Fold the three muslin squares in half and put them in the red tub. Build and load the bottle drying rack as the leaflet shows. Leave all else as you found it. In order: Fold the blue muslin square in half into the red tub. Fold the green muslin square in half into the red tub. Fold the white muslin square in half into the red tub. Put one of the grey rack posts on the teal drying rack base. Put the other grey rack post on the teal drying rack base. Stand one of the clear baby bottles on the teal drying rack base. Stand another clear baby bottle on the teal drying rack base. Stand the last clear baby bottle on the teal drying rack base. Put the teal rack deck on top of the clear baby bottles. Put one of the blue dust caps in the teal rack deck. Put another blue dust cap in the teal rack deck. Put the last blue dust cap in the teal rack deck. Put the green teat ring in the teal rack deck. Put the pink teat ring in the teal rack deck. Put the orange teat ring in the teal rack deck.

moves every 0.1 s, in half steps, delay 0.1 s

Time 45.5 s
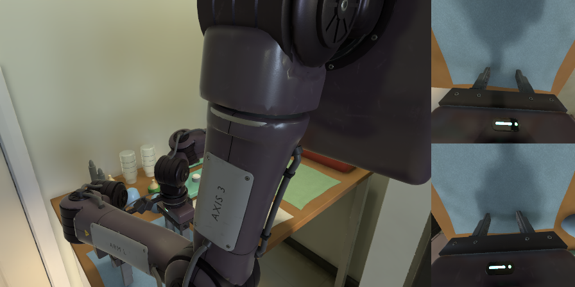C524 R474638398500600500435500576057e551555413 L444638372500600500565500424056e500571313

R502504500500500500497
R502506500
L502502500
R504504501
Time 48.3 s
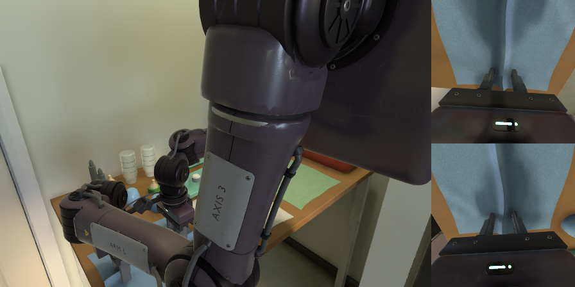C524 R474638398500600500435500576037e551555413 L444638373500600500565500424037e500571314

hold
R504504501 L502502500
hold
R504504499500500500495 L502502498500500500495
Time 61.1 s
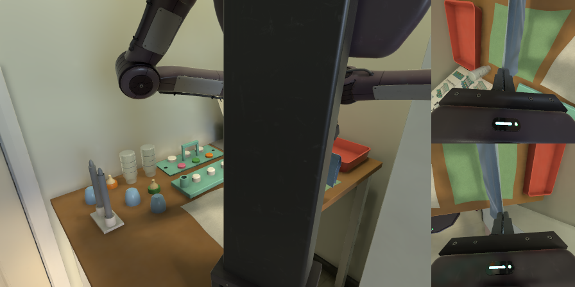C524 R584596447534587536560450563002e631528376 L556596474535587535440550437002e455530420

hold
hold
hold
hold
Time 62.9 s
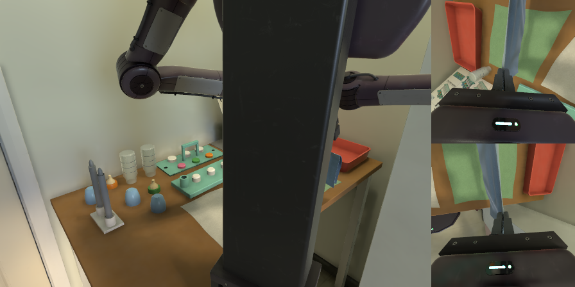C524 R584596448534587536560450563002e632529371 L556596474535587536440550437002e455530420

Re500502490
hold
Re495506493
hold
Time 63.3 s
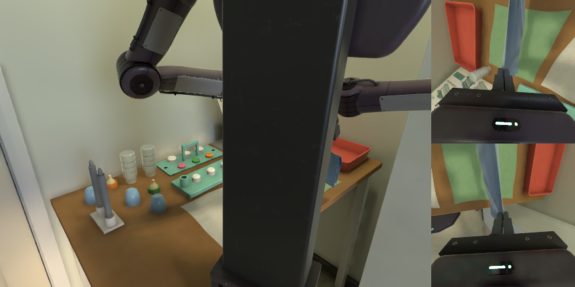C524 R584596447534587536560450563002e632530369 L556596474535587535440550437002e455530420

Re491508496
hold
Re484508499
Re480510500
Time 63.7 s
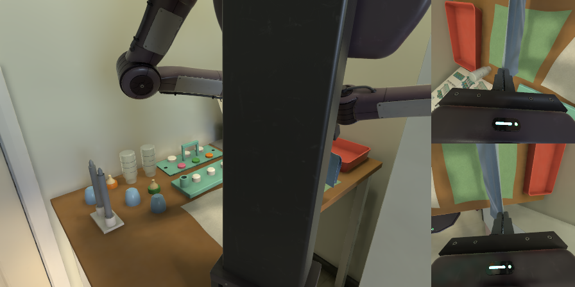C524 R584596448534587536560450563002e630531368 L556596474535587536440550437002e455530420

Re482510500
hold
hold
hold
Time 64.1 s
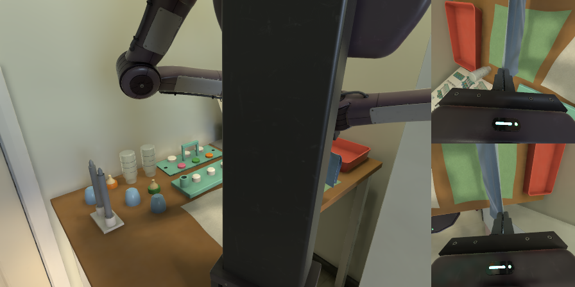C524 R584596447534587536560450563002e628532369 L556596474535587535440550437002e455530420

hold
hold
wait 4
R502496500 L504496501
R507492507 L507492507
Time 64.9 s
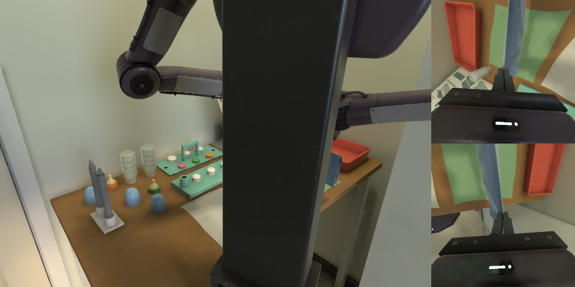C524 R584596448534587536560450563002e628532369 L556596474535587536440550437002e455530420

R511486515502502498500 L513488517502502498500
R516482522 L518482524
R522476531503502496500 L524476533503502496500
R527472538505504495500 L528470541505502497500
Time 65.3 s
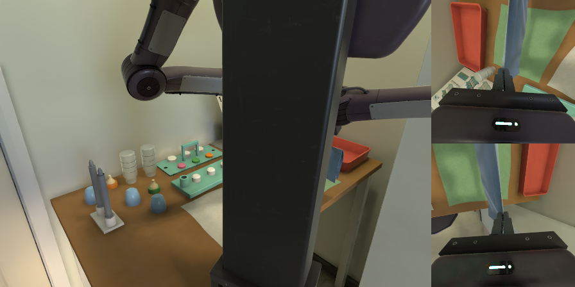C524 R588592453536586537560448561002e628532370 L560592480537586536440552439002e459532422

R530466545505504495500 L533466548505504497500
R531464547505504497500 L536464552505504495500
R533462548505504497500 L536464552505504495500
R533462548505504495500 L536462552505504495500
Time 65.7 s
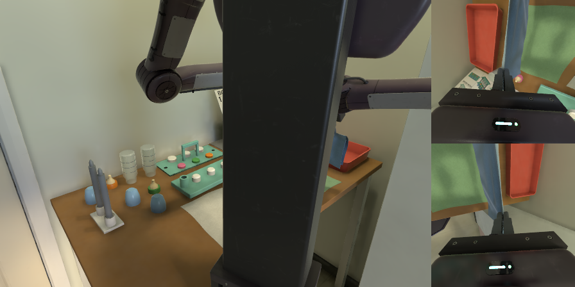C524 R595585464540583539560444558002e628531374 L568585492541583538440556443002e468535427

R533462548505504495500 L537462550505504495500
R533464548505504495500 L536464552505504497500
R533466548505504495500 L538466553505502497500e553504531
R535468548505504495500 L538468553505502495500
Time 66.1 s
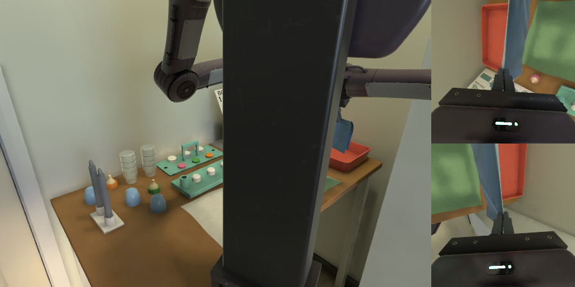C524 R602577475544580540559440554002e627529380 L576577504544580540440560446002e478536434

R539470549505504497500 L540470551505502495500
R541474549505502497500 L542472552505502497500
R543478550505502497500 L544478552503502496500
R544480552503502496500 L546480552503502496500
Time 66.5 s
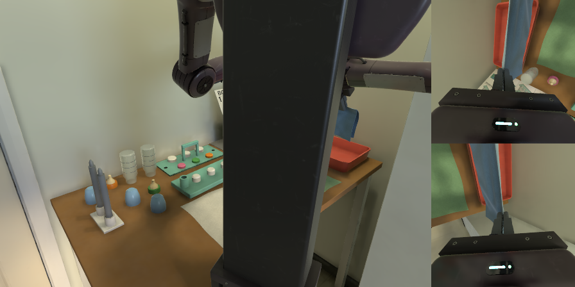C524 R612572487547578541559437551002e625528384 L586572517547578541442563449002e489534442

R544482552503500496500 L546482552505502497500
R545482550505500495500 L546482552505502497500
R545482550e477492532 L546482552503502496500
R545482550503502496500 L546482552503500496500
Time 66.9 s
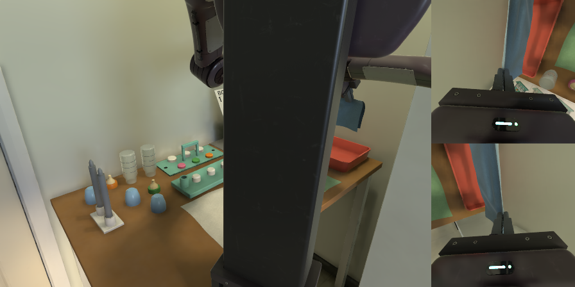C524 R622568500550576543557435549002e621526390 L597568529550576542442565451002e500529451

R545484550505502497500 L544482552505500497500
R546482552505502497500 L544482552505500495500
R545484550503500496500 L546482552
R545482548503500496500 L544482552503502496500
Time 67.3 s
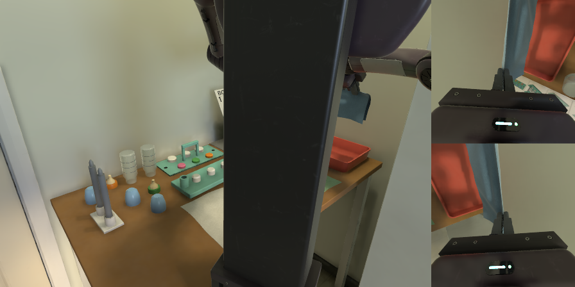C524 R632565512552573543556432547002e618522399 L608565542552574544444568452002e512521459

R542484545505502497500 L541482547505502497500
R536484542 L538484543
R530486533503500496500 L530486533502500498500
R524488523 L521488525503500496500
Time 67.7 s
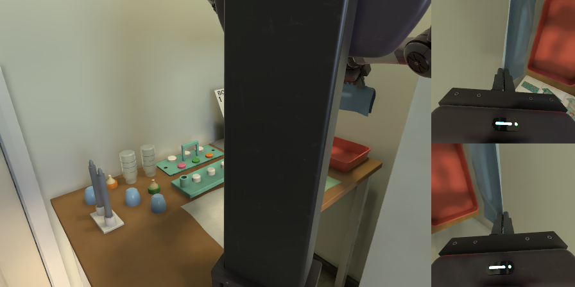C524 R640562521554572544555430545002e616516405 L616563552554572544445570454002e522511464

R518490514 L514490513
R509492506 L507490506
R504496501 L500494498
hold
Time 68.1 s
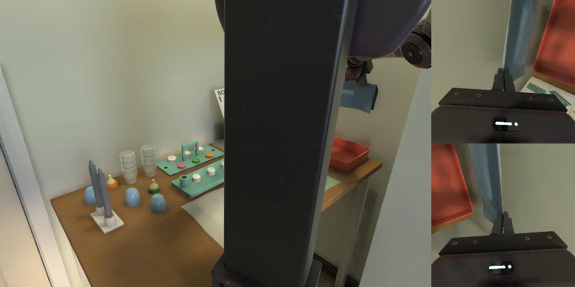C524 R644561525554571545555430545002e614512410 L620562556555571545445571455002e530500466

hold
hold
hold
hold
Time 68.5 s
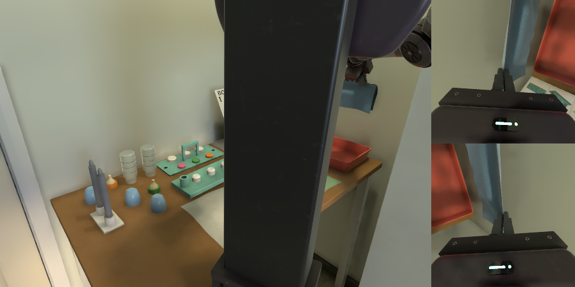C524 R644561525554571545555430545002e614512410 L620562556554571545445571455002e530501466

R502496492
hold
hold
hold
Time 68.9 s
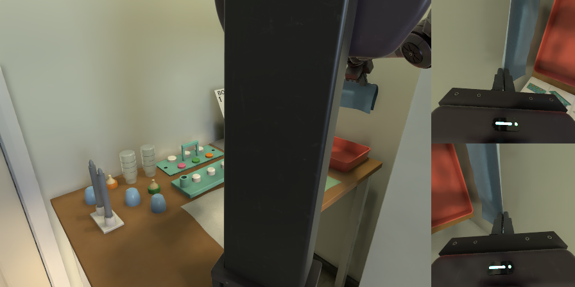C524 R644561525554571545555430545002e614512409 L620562556555571545445571455002e530501466

hold
hold
hold
R497498493 L491494492
R496498491502502498500 L488494489
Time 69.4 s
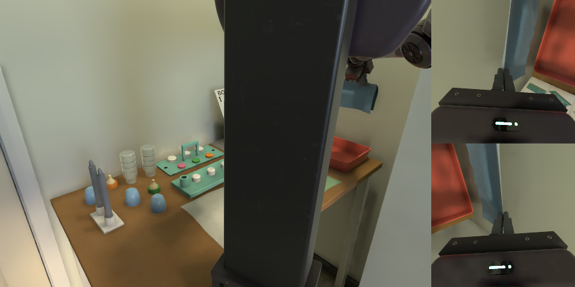C524 R644561525554571545555430545002e614512409 L620562556555571545445571455002e530501466

R492498488 L485496485
R488498487 L481494484
R490496488 L485494485502502500500
R494496491 L488496487
